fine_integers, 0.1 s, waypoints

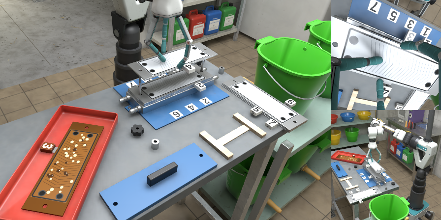R 462 -244 135, 1 10 -99, 27 96 10, 59, tips 0 -14 194, 46 11 199, -46 11 199. Base. Camera 988 -840 587, -51 58 -63, 72 69 7
46181,-24398,13480,-4238,-31066,-1660,5926,0,-1365,19401,4624,1124,19882,-4555,1099,19898,0,0,0

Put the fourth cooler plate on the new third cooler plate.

46185,-24455,12492,-4073,-31114,-1609,4415,0,-1360,19404,815,463,19151,-691,437,19150,8,-62,3
